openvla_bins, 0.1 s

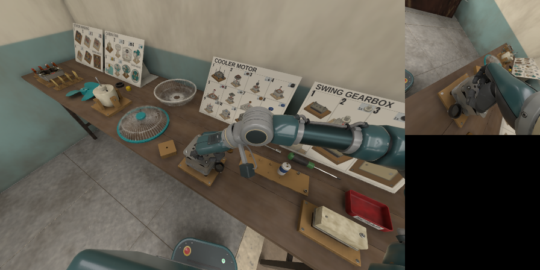R 13 86 485, -4 55 83, -99 -13 4, 7, tips 17 32 106, 18 63 107, 6 43 74, -10 40 66, -22 40 59. Base. Camera 554, 0 -65 -76

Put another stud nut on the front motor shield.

128 120 119 128 126 127 25 129 126 128 128 130 128 128 128 128 128 128 128 128 128 128 128 128 128
